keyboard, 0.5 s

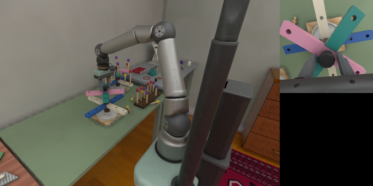R -199 399 829, 1 100 0, -63 0 -78, 45. Base. Camera 618, 2 46 89, 100 -4 0

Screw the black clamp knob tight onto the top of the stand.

> e10 x45
